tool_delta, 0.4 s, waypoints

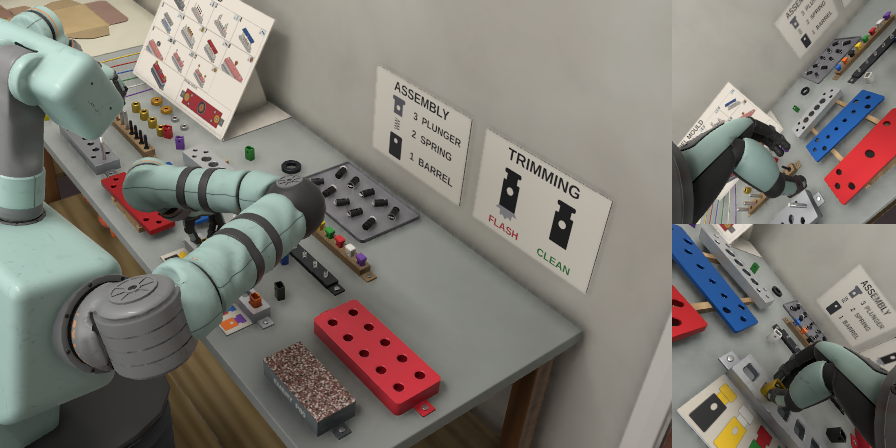R -219 887 1136, 3 100 1, 75 -3 67, 10, tips 13 28 104, 18 51 105, 4 50 106. L -433 740 1363, 0 100 0, -81 0 -59, 38, tips 13 -14 104, 18 -64 105, 4 -65 105. Base. Camera 934, 2 60 80, 100 -3 0

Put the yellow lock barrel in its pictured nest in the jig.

R500500505500500500490t501511497i500494498m500496498 L500500500500500500501t500500500i500500500m500500499 B500500500
